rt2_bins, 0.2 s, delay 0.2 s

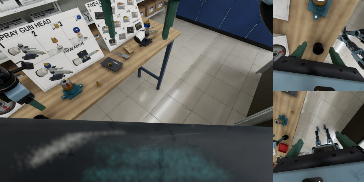R 366 6 393, 0 0 -100, 0 -100 0, 110. L 319 431 114, 0 0 -100, -54 -84 0, 76. Base. Camera 112 2 529, 56 2 -83, 4 -100 0

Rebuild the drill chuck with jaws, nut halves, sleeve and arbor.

0 128 128 128 128 128 128 0 120 132 115 129 128 131 78 128 128 128
